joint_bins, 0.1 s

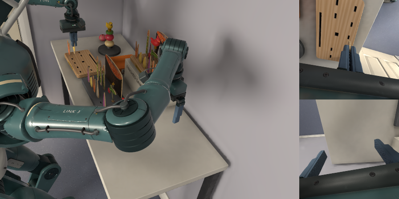R joints 121 54 -110 96 -72 93 -141, 468 -293 239, 0 0 -100, 0 100 0, 110. L joints 116 71 -119 97 -82 86 -71, 439 413 144, -1 0 -100, -100 8 1, 3. Torso joints 354. Base. Camera 15 -776 783, 49 61 -62, 82 -56 10

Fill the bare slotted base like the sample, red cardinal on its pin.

128 128 128 128 128 128 128 255 122 130 127 119 127 122 118 1 128 128 128 128
